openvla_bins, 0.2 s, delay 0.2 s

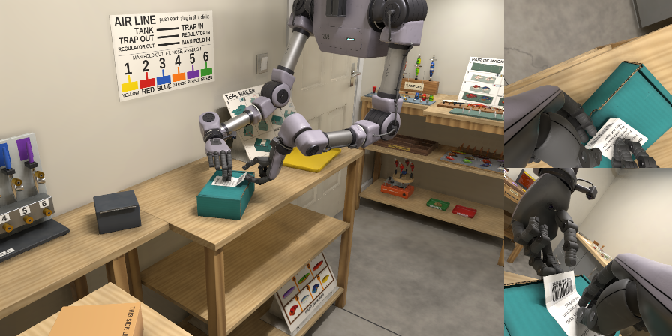R -83 30 1386, 13 99 -4, 25 -7 -97, 0, tips 18 43 123, 21 58 125, 5 58 125, -11 40 66, -27 37 60. L -13 14 1370, -88 16 45, -29 -93 -24, 16, tips 15 -31 124, 22 -62 125, 5 -62 125, -11 -40 66, -27 -38 59. Base. Camera 638, 0 -93 -38

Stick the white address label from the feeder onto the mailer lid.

128 128 128 128 128 128 98 128 127 128 128 128 128 128 128 128 128 128 128 128 128 128 128 128 128 128 128 128 29 128 128 128 128 128 128 128 128 128 128 128 128 128 128 128 128 128 128
